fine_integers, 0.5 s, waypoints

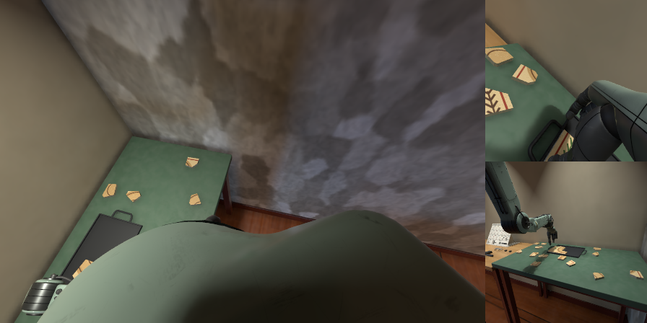R 454 451 71, -2 -3 -100, 66 75 -3, 47, tips 19 11 148, 19 101 150, 8 52 89, -14 48 80. Base. Camera 84 -43 945, 41 -33 -85, -62 -78 0
45413,45136,7147,-11091,-29311,502,4664,1911,1078,14844,1943,10111,14968,822,5193,8894,-1372,4819,7969,0,0,0

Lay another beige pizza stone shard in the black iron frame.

42794,58674,6614,-7708,-30447,35,4660,1904,1084,14845,1945,10133,14969,823,5194,8906,-1375,4819,7984,14,-2,1
